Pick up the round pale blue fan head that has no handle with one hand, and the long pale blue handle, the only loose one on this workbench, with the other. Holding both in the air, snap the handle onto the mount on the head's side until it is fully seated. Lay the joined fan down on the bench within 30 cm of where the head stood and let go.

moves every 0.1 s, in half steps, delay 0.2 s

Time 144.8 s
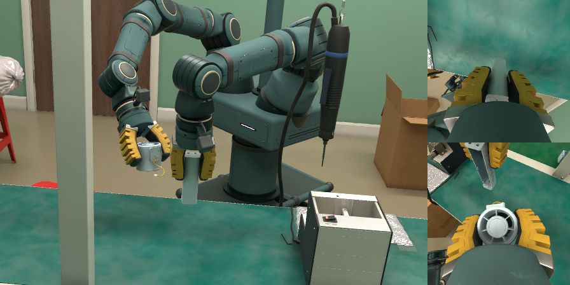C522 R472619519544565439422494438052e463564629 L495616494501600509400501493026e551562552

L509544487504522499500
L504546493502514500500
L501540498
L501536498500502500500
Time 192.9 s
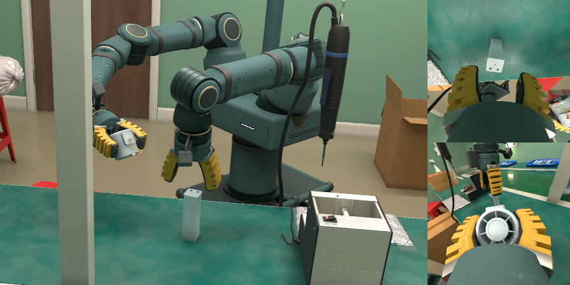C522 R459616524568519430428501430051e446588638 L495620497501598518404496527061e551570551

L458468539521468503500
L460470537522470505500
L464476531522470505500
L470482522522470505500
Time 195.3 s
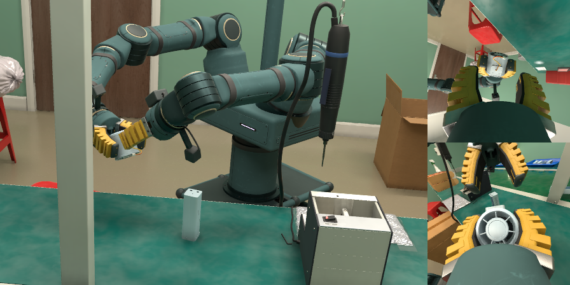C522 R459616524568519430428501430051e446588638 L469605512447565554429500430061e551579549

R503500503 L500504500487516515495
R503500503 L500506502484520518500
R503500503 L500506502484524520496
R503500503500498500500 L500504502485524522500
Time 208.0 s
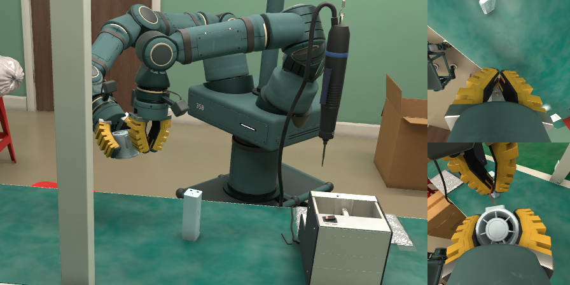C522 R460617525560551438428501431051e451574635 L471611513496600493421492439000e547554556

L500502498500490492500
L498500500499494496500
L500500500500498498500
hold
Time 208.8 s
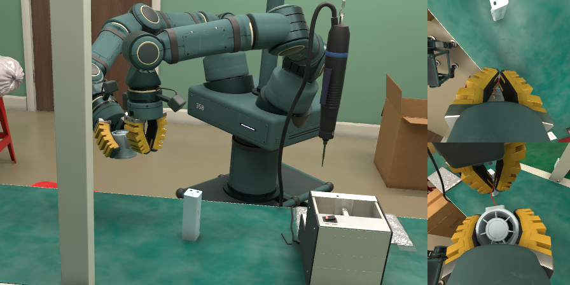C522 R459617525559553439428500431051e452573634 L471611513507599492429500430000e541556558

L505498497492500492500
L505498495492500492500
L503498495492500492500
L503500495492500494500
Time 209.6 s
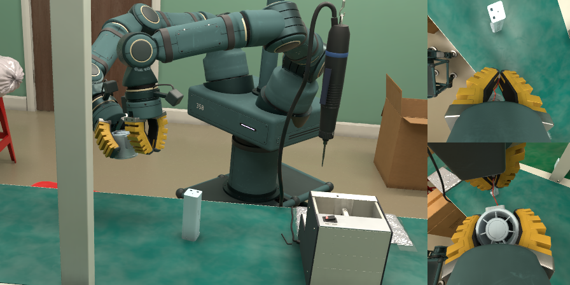C522 R459617525559553439428500431051e452573634 L472611511517597483429500430000e538554559

L502498500498500500500
L503498497498500499500
hold
L503500497497500497500
L503500497
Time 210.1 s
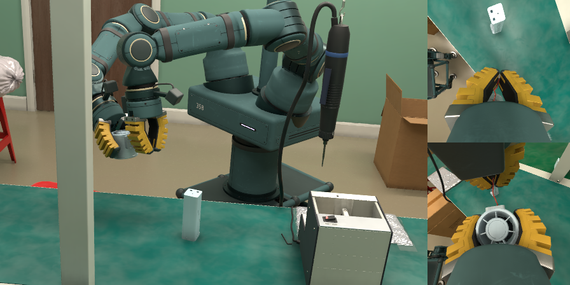C522 R459617525559553439428500431051e452573634 L473610511518597482429500430000e538554559

L503498497498500499500
hold
hold
hold
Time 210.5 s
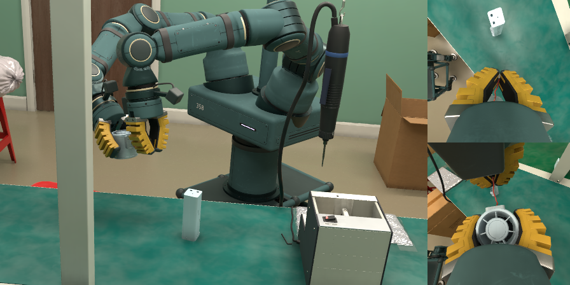C522 R459617525559553439428500431051e452573634 L473610510519596480429500430000e538554560

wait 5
L501500498500500498500
hold
L503498497498500499500
L503498497495500497500
L503498497
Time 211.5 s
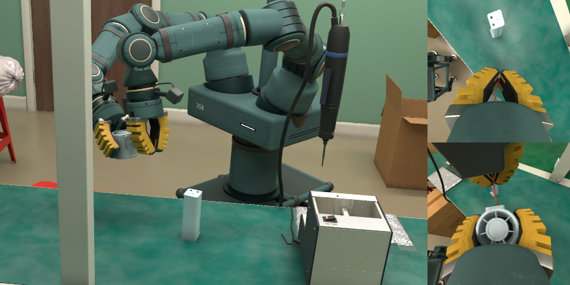C522 R459617525559553439428500431051e452573634 L474610510520596480429500430000e538554560

L501500498
L501500498500500498500
hold
L500500500
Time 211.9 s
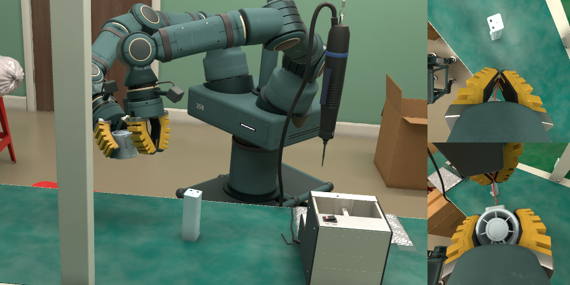C522 R459617525559553439428500431051e452573634 L474610509522595478429500430000e538553560

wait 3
L501500498
L503500497
L503498497
hold
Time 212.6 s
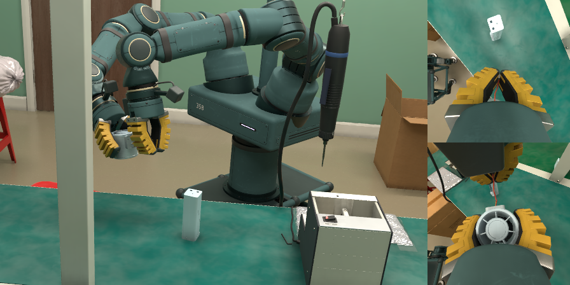C522 R459617525559553439428500431051e452573634 L474610509522595478429500430000e537553560

hold
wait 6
L502500500
L501500498
L503500497
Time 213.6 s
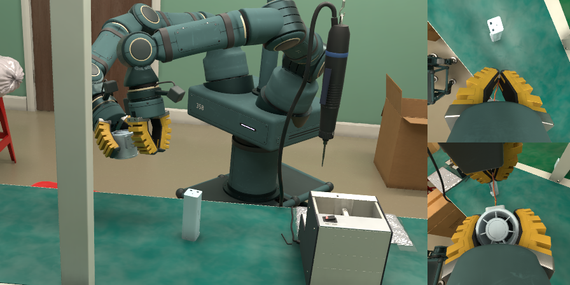C522 R459617525559553439428500431051e452573634 L475610509522595478429500430000e538553560

hold
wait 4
R498500500
hold
R497502503
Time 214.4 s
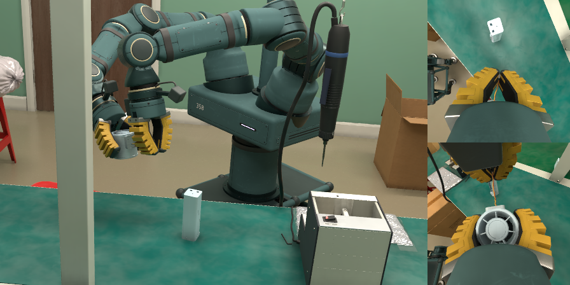C522 R459617525559553439428500431051e452573634 L475610508522595478429500430000e538553560

hold
hold
hold
L500500498500500500534
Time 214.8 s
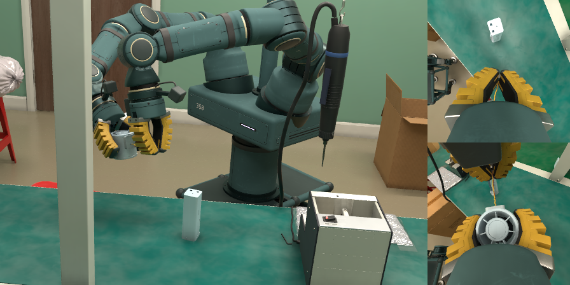C522 R459617525559553439428500431051e452573635 L475610508522595478429500430000e538553560

hold
hold
hold
hold
hold
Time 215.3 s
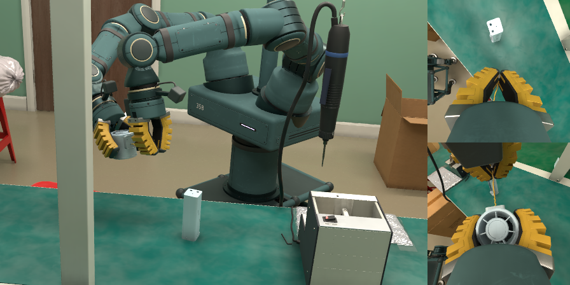C522 R459617525559553439428500431051e452573635 L475610508522595478429500430000e538553560

hold
hold
hold
hold
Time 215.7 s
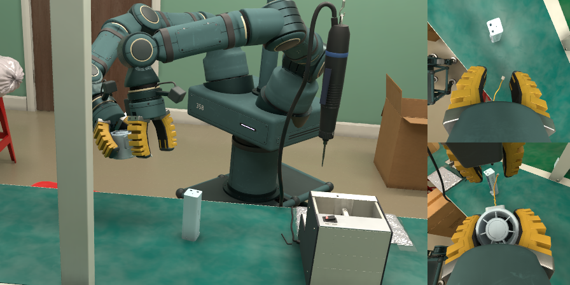C522 R459617525559553439428500431051e452573635 L475610508522595478429500430041e538553560

hold
hold
hold
hold
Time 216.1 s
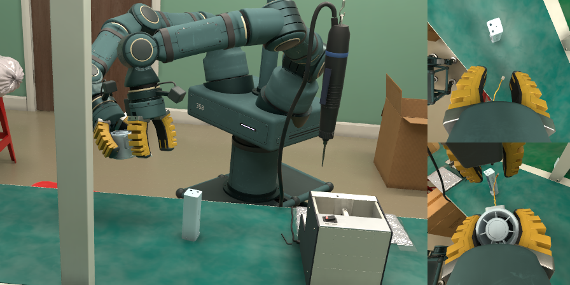C522 R459617525559553439428500431051e452573635 L475610508522595478429500430041e538553560

hold
hold
hold
hold
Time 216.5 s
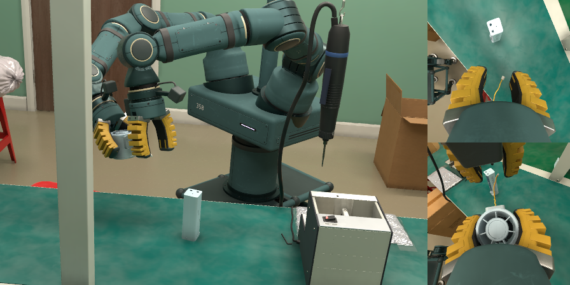C522 R459617525559553439428500431051e452573635 L475610508522595478429500430041e538553560

hold
hold
hold
hold
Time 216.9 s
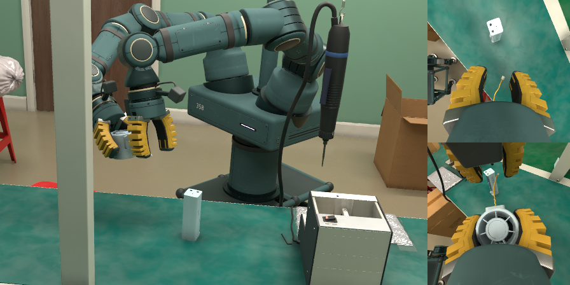C522 R459617525559553439428500431051e452573635 L475610508522595478429500430041e538553560

hold
L499492502
L497482505
R497500503499500502500 L496472507
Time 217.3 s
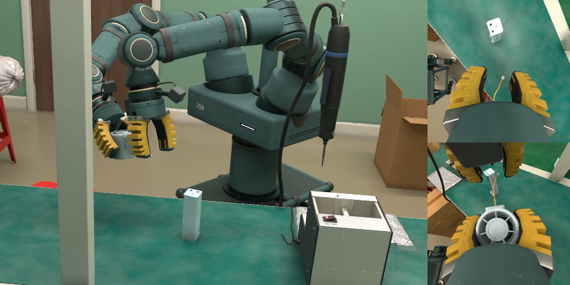C522 R459617525559553439428500431051e452573635 L475610508522595478429500430041e538553560

R493500504497500503500 L494466508498502500500e501490504
R487500505493498504500 L497466505496508499500
R485500508491498504500 L502472501496514499503
R482500511487496507500 L512486497491520498500
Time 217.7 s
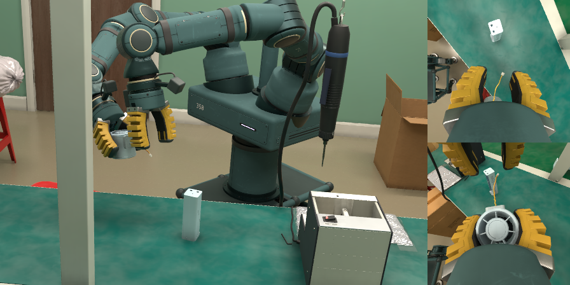C522 R458617525558553439428499431051e451573635 L474604509522595477428500430041e538551561

R476500512483496508500 L517498494489526497505
R472502513482496509500 L524508488486530495500
R472500513482496509500 L523514486485532498507
R473500515482496509500 L527516485485532498500
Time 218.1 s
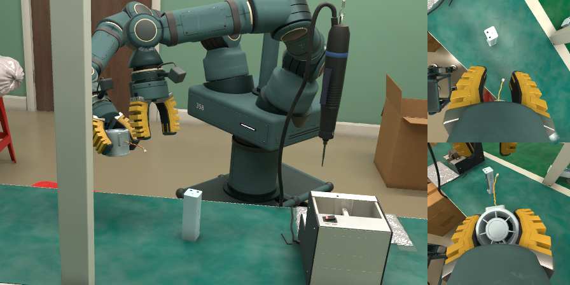C522 R454617527557550435430489429051e447573639 L476601509520593468419497441041e542547561

R473500515480496511500 L527514485485532498500
R473500515480496511500 L527514485484534496500
R473500515482496509500 L527514485486534495504
R472500513482496509500 L527516485487532497500
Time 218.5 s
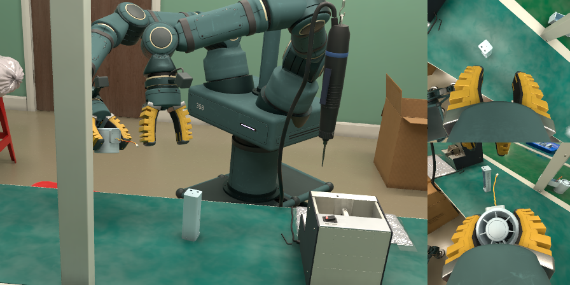C522 R448617530556545430433474430051e441575644 L482604506513588455408494462050e551543561

R470500513480496509500 L525516486485532498500
R472500513480496509500 L525514486485532498500
R473502515480496509500 L525514486485534498503
R475502514482496509500 L525514486485534498500
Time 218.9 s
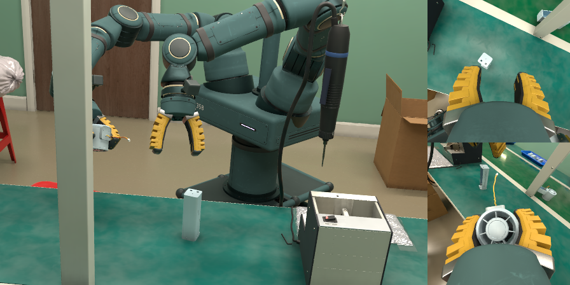C522 R442617533555539426438460433051e437578649 L487607503503582444401494486055e560540561

R476500512483496508500 L525516486487532497500e539496501
R478500512485496508500 L526518487487530497500e537500499
R482500509487498507500 L524522488487528497500
R487502505491498504500 L517530492489524498500
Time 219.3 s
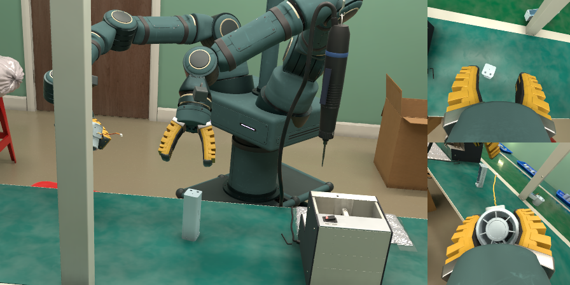C522 R437617536555532423443447438051e433582653 L493610500490576436401496511060e568538562

R491500504495498503500 L513538493493518498503
L509544496496510499500
L503544497
L502534500498502500500
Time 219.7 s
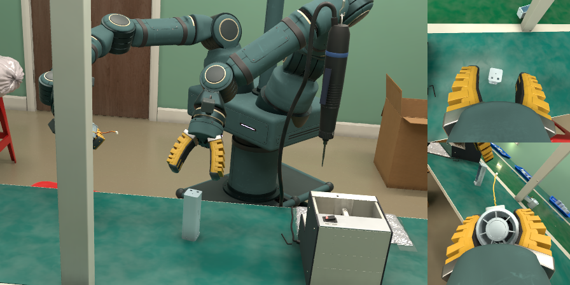C522 R434618538555529422446440441051e432584654 L497617498480571433404500528060e573539561

L502522500
L500512500500500500500
hold
hold
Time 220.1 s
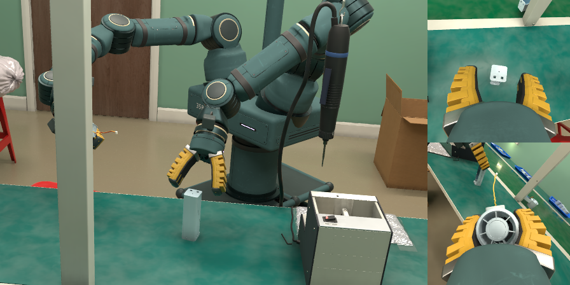C522 R434617538555529422446440441051e432584654 L497624497478570432405500531064e573543559

hold
L499506496
L498514492
L497524486500502500500
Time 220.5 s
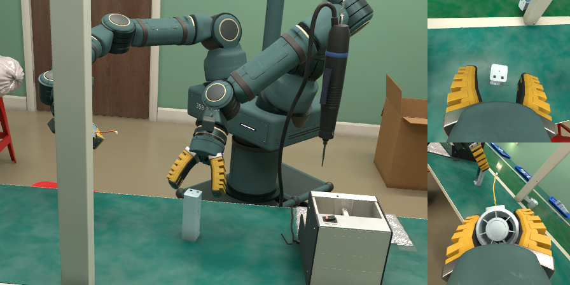C522 R434617538555529422446440441051e432584654 L497624497479571433405500530064e572544558

L495530481
L495532479500502500500
L495528481
L496520484
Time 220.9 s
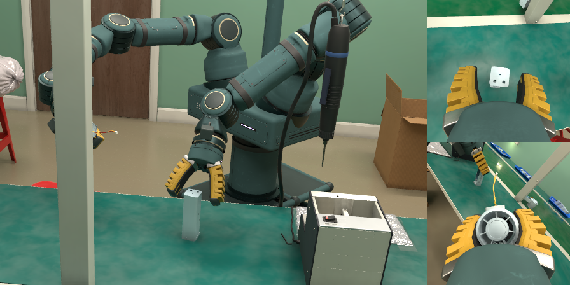C522 R434617538555529422446440441051e432584654 L497628495478571433405500531064e571548556

L496512491
L497504495
hold
hold
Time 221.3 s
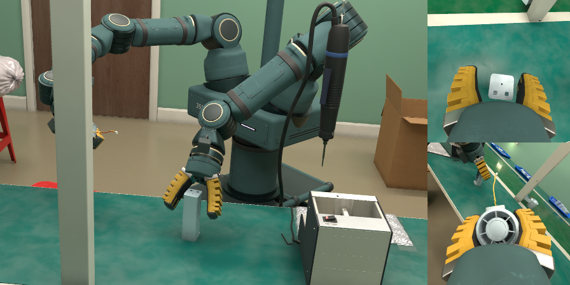C522 R434617538555529422446440441051e432584654 L496633491478571433405500531064e570552554

L500500502500500500460
L500500502500500500460
L500500500500500500460
hold
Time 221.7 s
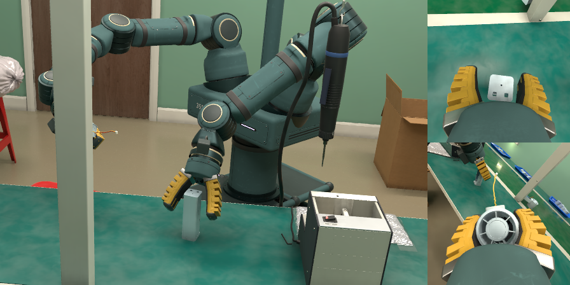C522 R434617538555529422446440441051e432584654 L495634491478571433405500531064e570552554

L500500500500500500460
L500500500500500500472
hold
hold
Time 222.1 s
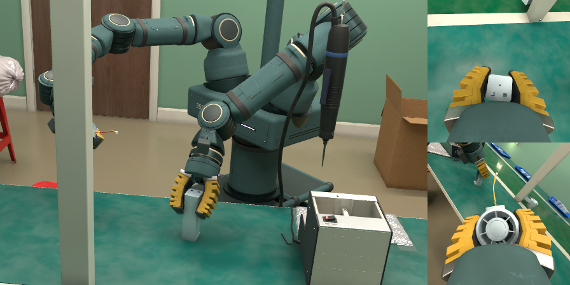C522 R434617538555529422446440441051e432584654 L495633491478571433405500531028e570552554

hold
hold
L500492500
L500480500
L498462500
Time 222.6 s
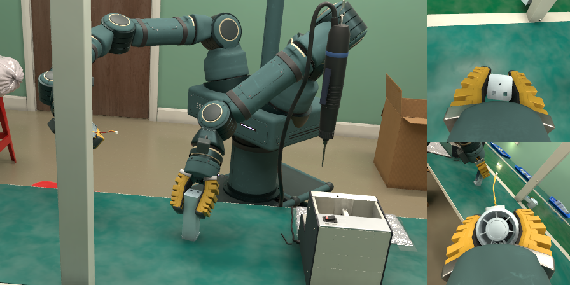C522 R434617538555529422446440441051e432584654 L495633491478571433405500531027e570552554

L498452500502500501500
L494446501509498504500e508472515
L490448500516496506500
L484458504522494507500
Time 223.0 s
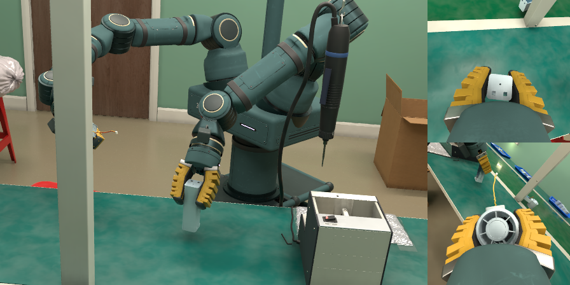C522 R434617538555529422446440441051e432584654 L495627491477571433405499532026e570547556

L477466506527492510500
L473474507532492513500
L473480507534492514500
L475482506536492514500
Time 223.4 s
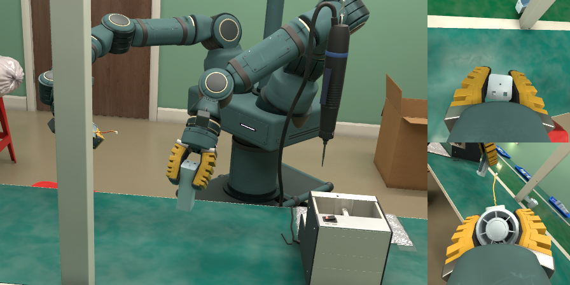C522 R434617538555529422446440441051e432584654 L493618492476578441404492528026e570544558

L473482507534492514500
L473480507536490514500
L473482507534490514500
L473482507534490514500
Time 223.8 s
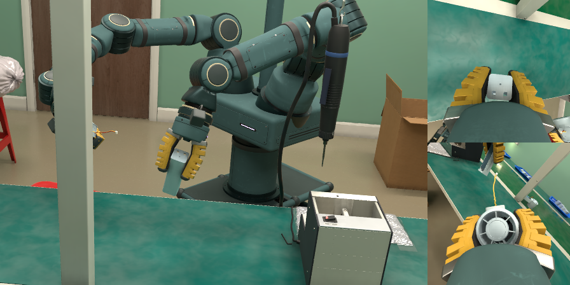C522 R434617538555529422446440441051e432584654 L486613493470588463405474516026e569549556

L473482507534492514500
L473480507536492514500
L473480507534490514500
L473482507534490512500
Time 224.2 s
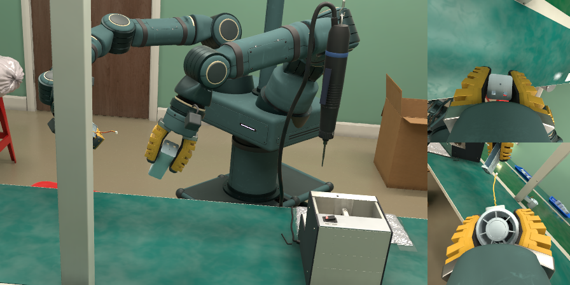C522 R434617538555529422446440441051e432584654 L481609495463591484407463502026e566555553

L473480507534490514500
L473482507534492514500
L473482509534492512500
L472484513530492511500
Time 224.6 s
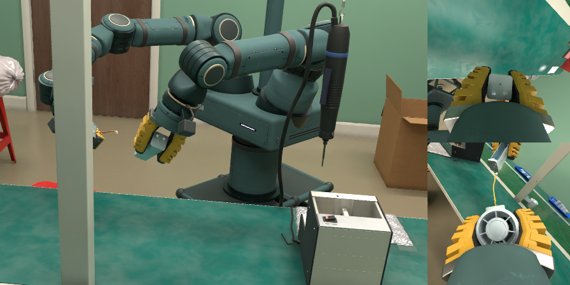C522 R434617538555529422446440441051e432584654 L475605496454589504412455485026e559562551

L473490517525494510500
L475498525518496508500
L475504531512496505500
L479508532
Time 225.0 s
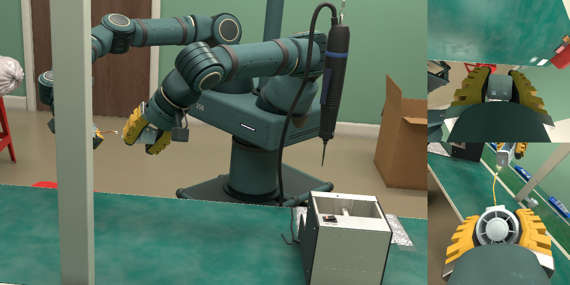C522 R434617538555529422446440441051e432584654 L469602499446582520417453470026e553567551

L484508529
L489508523
L492506516
hold
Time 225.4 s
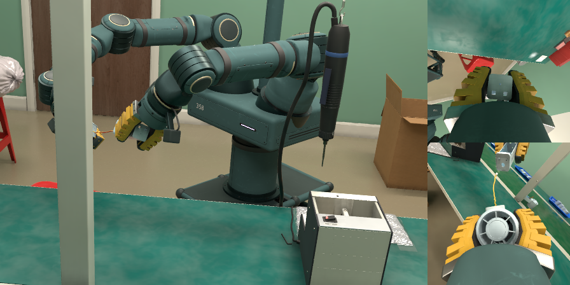C522 R434617538555529422446440441051e432584654 L465603505444580523419453466026e554567551

hold
hold
L499500502
L497502503
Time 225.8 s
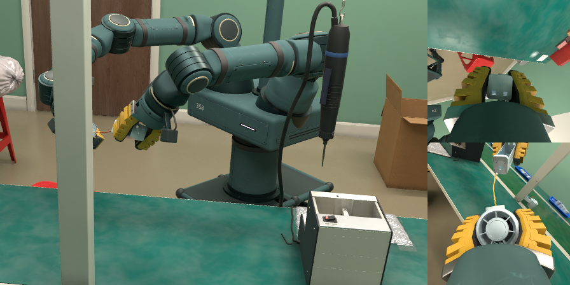C522 R434617538555529422446440441051e432584654 L464604507444580523419453466026e555567551

L497504505
L498506507
L498506507
L497506505
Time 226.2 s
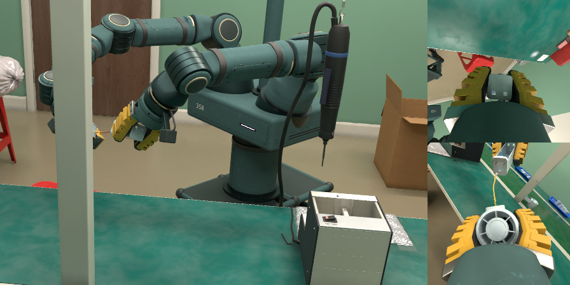C522 R434617538555529422446440441051e432584654 L463604508444580523419453466026e555567551

L499506504
L499504504
hold
hold
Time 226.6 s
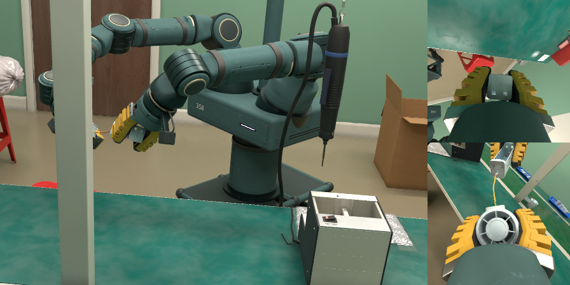C522 R434617538555529422446440441051e432584654 L463606509444580523419453466026e556567550

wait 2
L499500502
L497498503
L497498505
L497500505
L499502504
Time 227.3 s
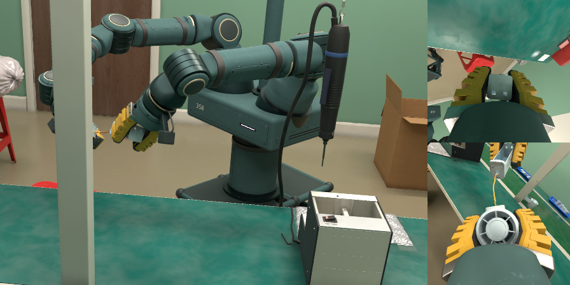C522 R434617538555529422446440441051e432584654 L462606510444580523419453466026e556567550

L497502505
L497502505
L497500505
L499500502
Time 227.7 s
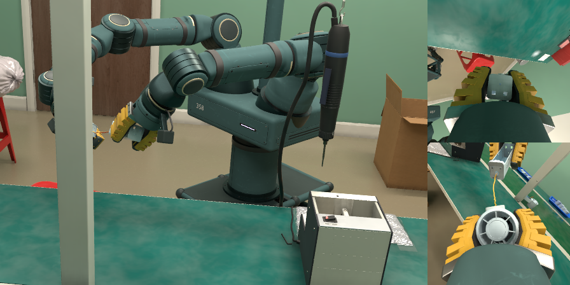C522 R434617538555529422446440441051e432584654 L462606511444580523419453466026e556566550

hold
hold
L499502504500498500500
L498502507500496500500
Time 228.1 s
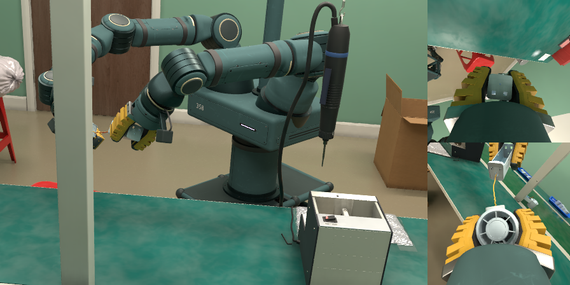C522 R434617538555529422446440441051e432584654 L461606511444580523419453466026e556566551

L498502509500496500500
L498502509498496500500
L498502509498494500500
L498502511498492500500
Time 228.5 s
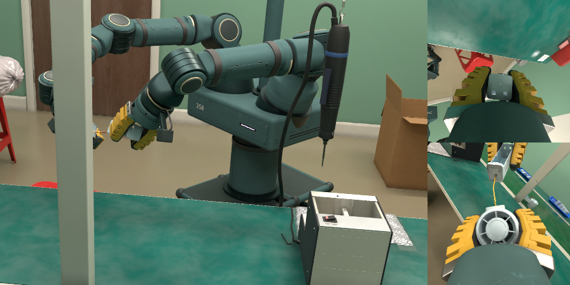C522 R434617538555529422446440441051e432584654 L461606513443580522420453464026e557565551

L497502511497492503500
L496502509497492503500
L498502509498492500500
L498502507498492500500
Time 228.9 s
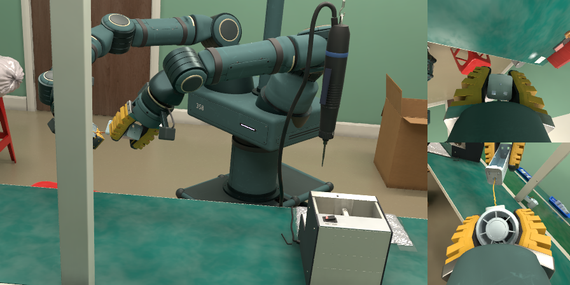C522 R434617538555529422446440441051e432584654 L460607515441579517422451461026e560563551

L499500504
L500500502
hold
hold
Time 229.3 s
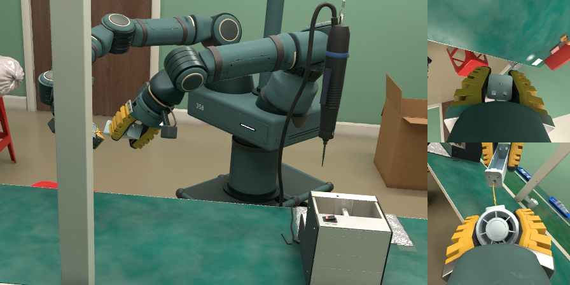C522 R434617538555529422446440441051e432584654 L460607516441579513424450458026e562561551

L499500502498498500500
L499502506498494500500
L498502511496490501500
L499502513497486503500
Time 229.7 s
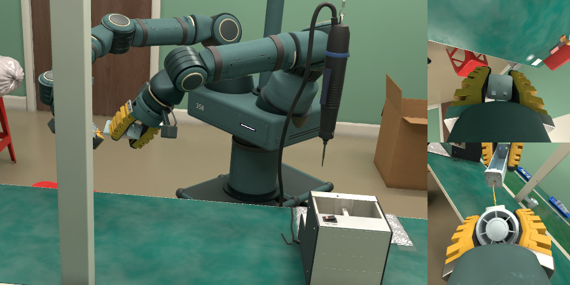C522 R434617538555529422446440441051e432584654 L460607516440579513424450458026e562561551

L497502513495484503500
L499504513494486501500
L497502513494486501500
L497502513495484503500
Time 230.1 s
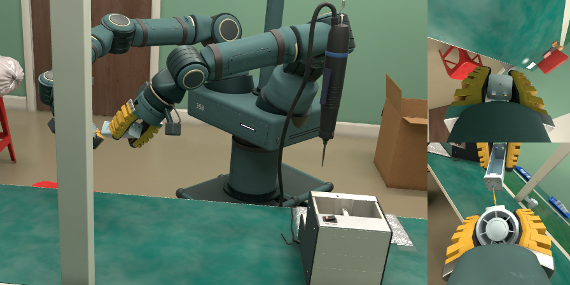C522 R434617538555529422446440441051e432584654 L459608519438579505429447453026e565557553

L498502515497484503500
L497500513496486501500
L497500513494484501500
L497502513494484501500
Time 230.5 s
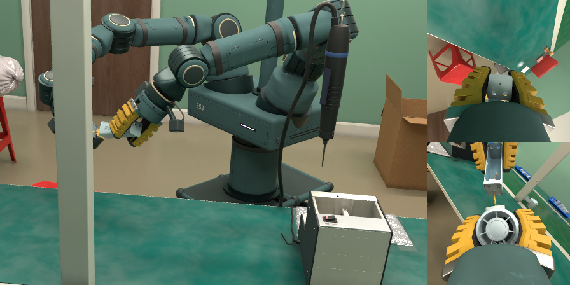C522 R434617538555529422446440441051e432584654 L459608522437578494436444446026e565550555

L498502515495486503500
L497502513495486503500
L497500511496490501500
L496498509498492500500
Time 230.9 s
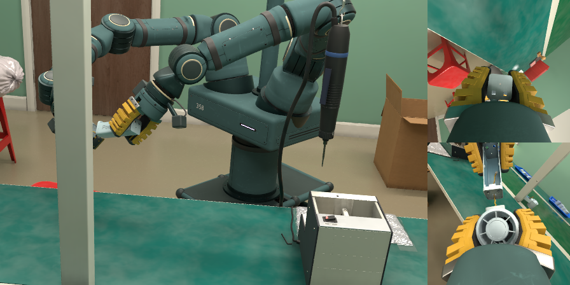C522 R434617538555529422446440441051e432584654 L458609525437576484443441442026e563542559

hold
hold
hold
L495502505498498500500
